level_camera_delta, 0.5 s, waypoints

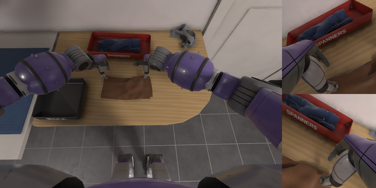R 20 596 387, -17 98 -13, 0 13 99, 26, tips 15 18 125, 15 76 126, 6 44 74, -10 40 66. L -174 597 387, 17 98 -14, -5 -14 -99, 27, tips 15 -18 125, 15 -76 125, 7 -43 74, -10 -40 66. Base. Head 0 66. Camera 639, 0 91 41, 100 0 0

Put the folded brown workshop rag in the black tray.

R498477478508465492499t500500500i500500500m500500500r500500499 L512477498506535502501t500500500i501500501m500500500r500500500 B500500500 E500499
